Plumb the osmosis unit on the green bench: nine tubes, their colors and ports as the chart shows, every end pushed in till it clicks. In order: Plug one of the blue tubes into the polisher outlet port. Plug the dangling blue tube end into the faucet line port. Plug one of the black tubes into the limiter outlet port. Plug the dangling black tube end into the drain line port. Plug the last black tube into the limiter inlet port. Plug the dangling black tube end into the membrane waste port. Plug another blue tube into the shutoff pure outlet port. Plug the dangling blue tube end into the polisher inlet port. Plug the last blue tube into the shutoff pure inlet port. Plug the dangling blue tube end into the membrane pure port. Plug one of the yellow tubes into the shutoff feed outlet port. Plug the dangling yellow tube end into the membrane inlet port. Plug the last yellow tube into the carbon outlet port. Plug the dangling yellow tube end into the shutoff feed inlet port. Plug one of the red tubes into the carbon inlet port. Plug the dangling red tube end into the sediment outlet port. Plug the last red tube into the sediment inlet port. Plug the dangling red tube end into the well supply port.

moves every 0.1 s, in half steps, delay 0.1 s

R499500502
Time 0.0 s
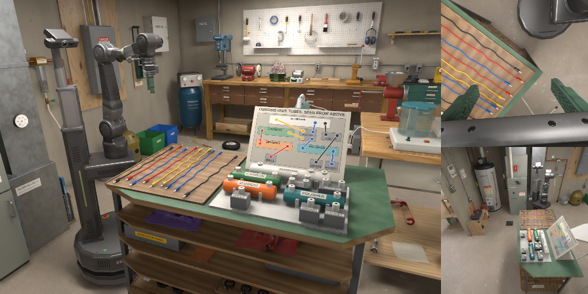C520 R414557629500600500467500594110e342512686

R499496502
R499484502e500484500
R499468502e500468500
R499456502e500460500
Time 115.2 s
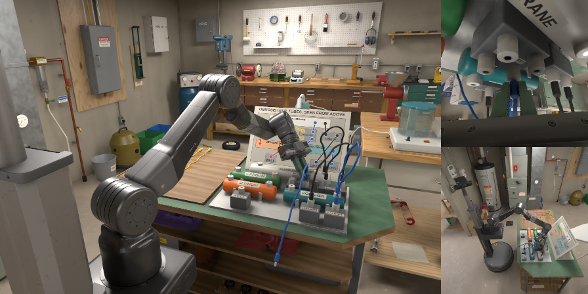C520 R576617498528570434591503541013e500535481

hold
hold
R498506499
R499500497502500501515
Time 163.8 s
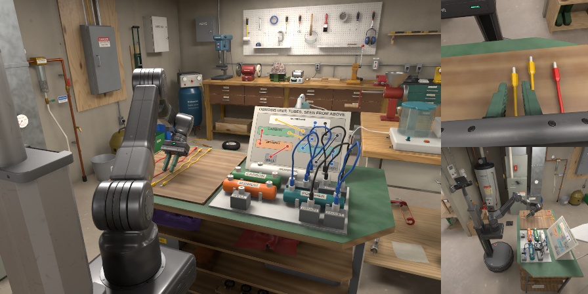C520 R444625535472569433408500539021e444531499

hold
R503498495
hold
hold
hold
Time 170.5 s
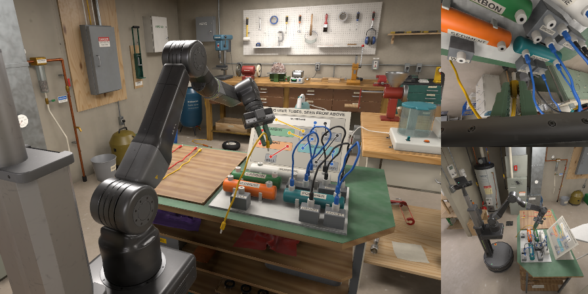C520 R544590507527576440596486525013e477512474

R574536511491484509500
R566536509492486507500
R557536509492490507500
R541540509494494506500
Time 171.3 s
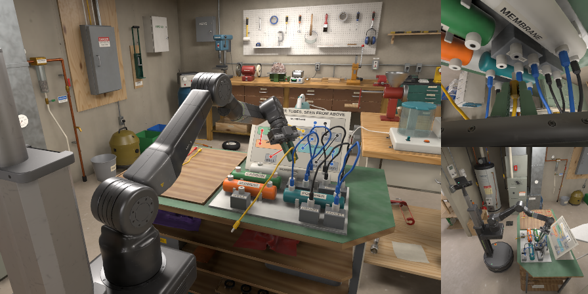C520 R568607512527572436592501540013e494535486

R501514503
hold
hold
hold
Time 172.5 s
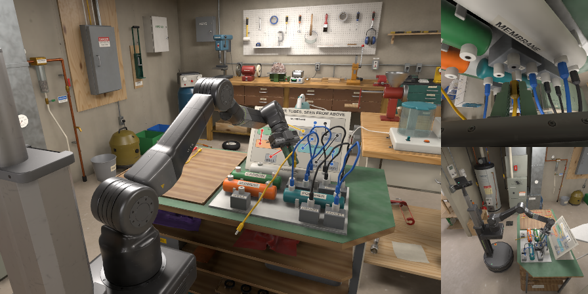C520 R569611513526572435592502540013e495538487

hold
hold
hold
hold
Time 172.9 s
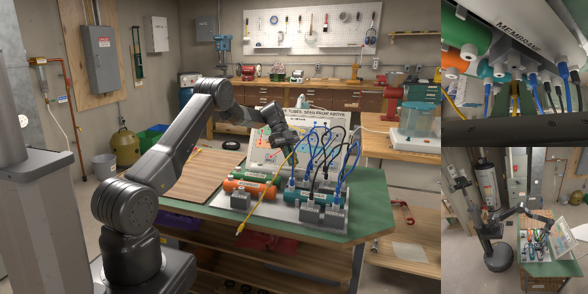C520 R569611513526572435592502540013e495538487

R498504499504500500500
R500510500507502499500
R501510498
R500510500503502499500
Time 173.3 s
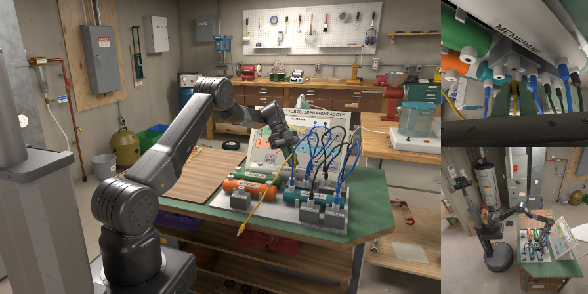C520 R569612513526573437592501539013e495538487

R498510499
R498508499
hold
hold
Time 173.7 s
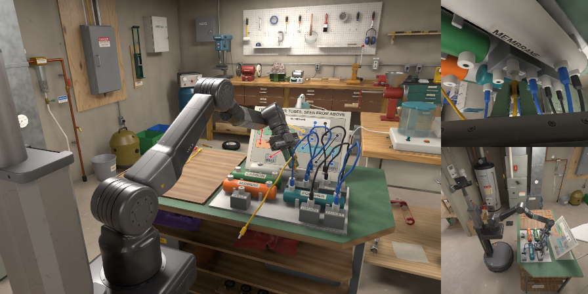C520 R569614513526574438592500538013e496538487

hold
hold
hold
hold
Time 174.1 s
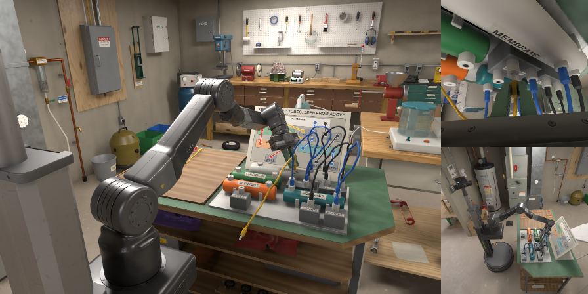C520 R569614513526573437592500538013e496539487

hold
R497502496
R497498496501498503500
hold
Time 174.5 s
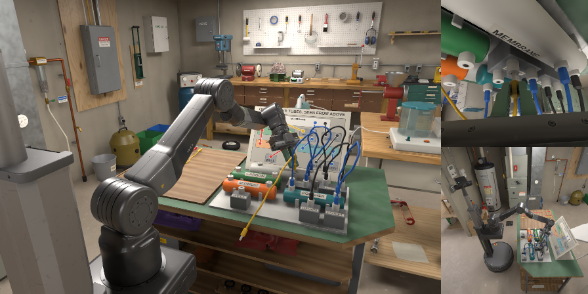C520 R569614513526573437592500538013e496539487

R497500496496498503500
R497504496
R497508496
hold
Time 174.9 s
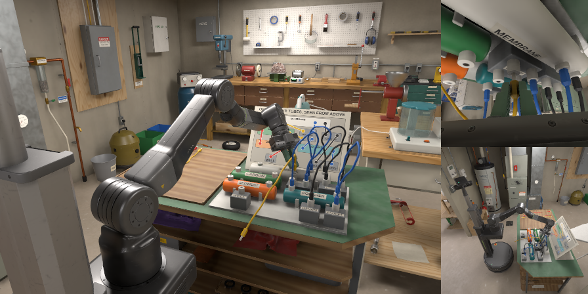C520 R569614513526573436592502539013e496539487

hold
hold
hold
R497504501
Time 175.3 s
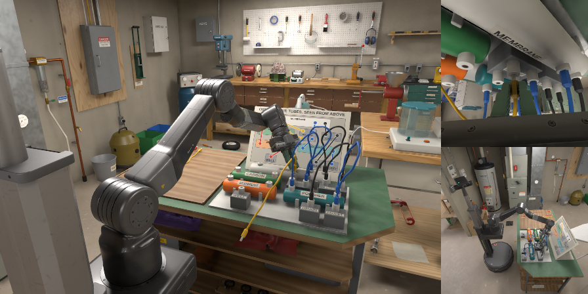C520 R569615513526573436592502539013e496539487

R497510501
R497514501
R497514501
R497516501
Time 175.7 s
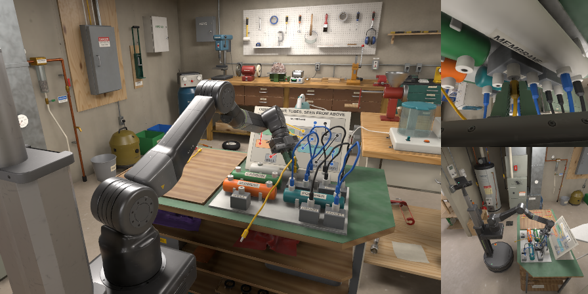C520 R569616513526572436592502539013e496540488

R497520501
hold
hold
hold
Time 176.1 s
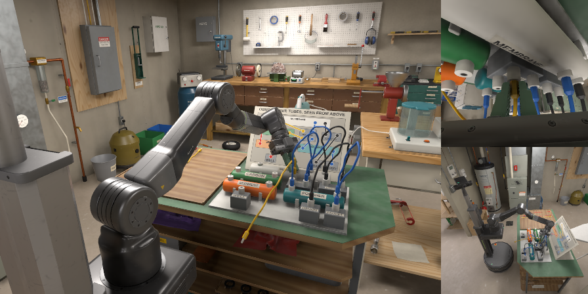C520 R569618513526572436592502539013e496541488

R498506499
R498502499504498502515
R498500499504498502514
hold
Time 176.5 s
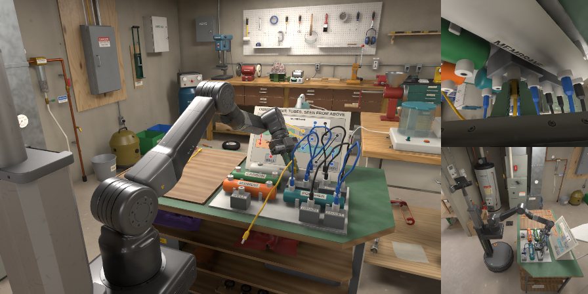C520 R569618513526572436592502540013e496541488

hold
hold
hold
hold
hold
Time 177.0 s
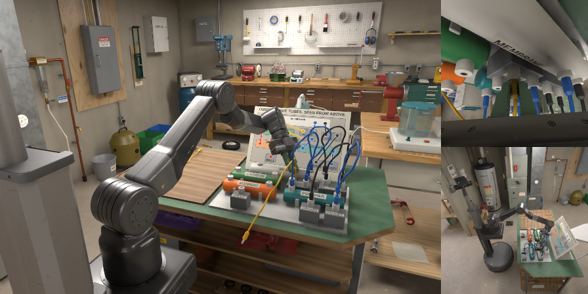C520 R569618513526573436592502540013e496540488

hold
hold
hold
hold
R495492504502500501500
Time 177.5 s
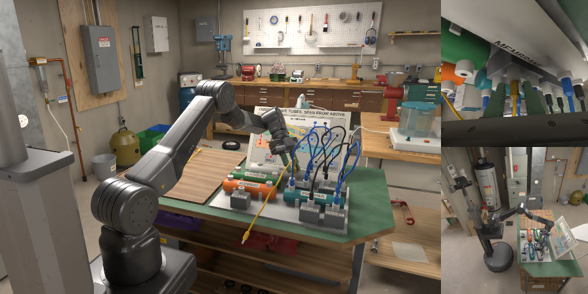C520 R569618513526573437592502540027e496540488

R492482510506500501500
R488470518511500504500
R485456524515500506500
R483440523516498509500
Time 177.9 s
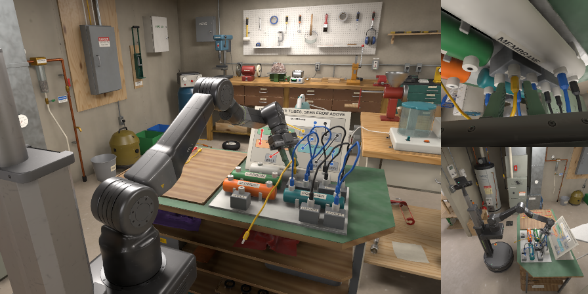C520 R568615515525576440592502540027e495538487

R481426514514494512500
R472426496509484516500
R463436475506474522500
R453458456505462528500
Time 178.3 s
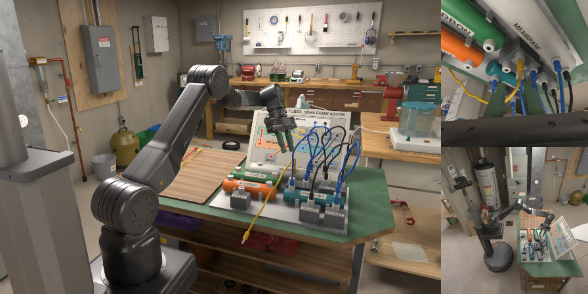C520 R563598518520585451587508549027e491528482

R442478443504450534500
R436492437506444535500
R433498436507440536500
R432500433508438534500
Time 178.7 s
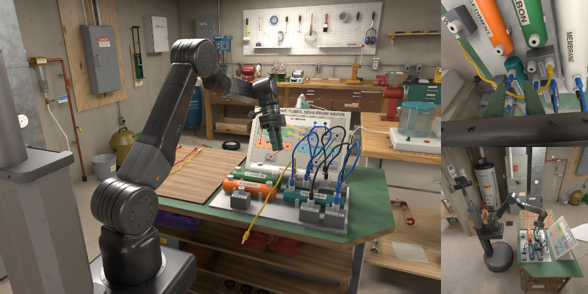C520 R550594505515591461557524578027e483510468

R432500433508438532500
R432504433509436530500
R433512436511436529500
R434526434512436527500
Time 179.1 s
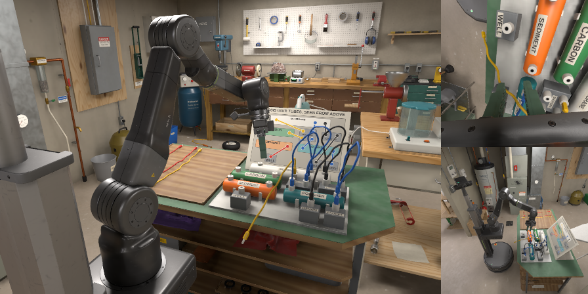C520 R537595492509596472513526596027e473496452

R432538433513434523500
R431546435514432519500
R433550436516434520500
R440548439515440518500
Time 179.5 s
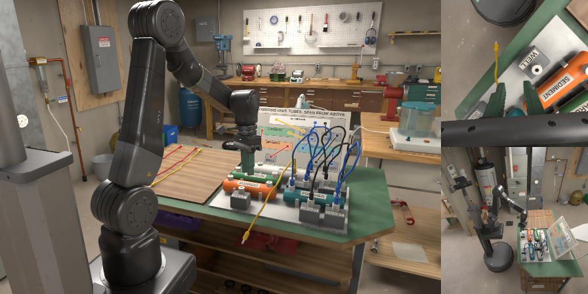C520 R520605476502599487455512588027e465489439

R448542449514448512500
R461530463510462508500
R476518478507476504500
R488508489
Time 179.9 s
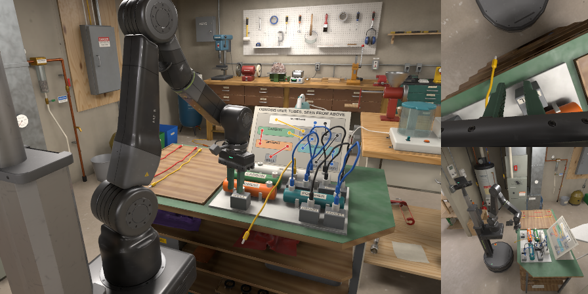C520 R510613466496600496427500568027e462487432

hold
hold
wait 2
R500500500500498500500
hold
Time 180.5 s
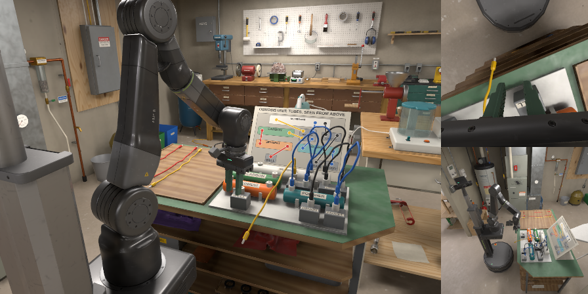C520 R510614465496600497425499566027e461486431

R500500500
hold
hold
R503510495502500501500
R509524489505498503500
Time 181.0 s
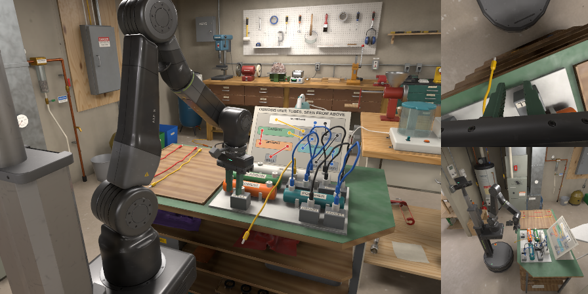C520 R510614465496600497424498565027e462486431

R519542478511494504500
R525556471515492506500
R529564468515492506500
R529566468516492504500
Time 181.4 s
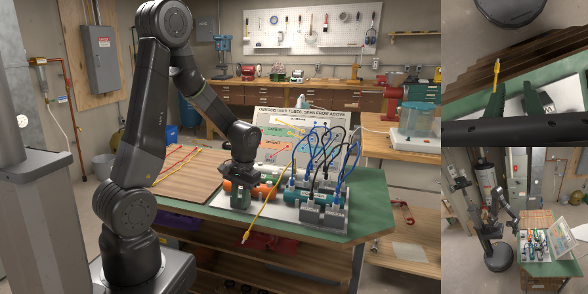C520 R514625460491599506422490561027e470489434

R525564471516492504500
R520558477513494505500
R509550487508496502500
R499544497
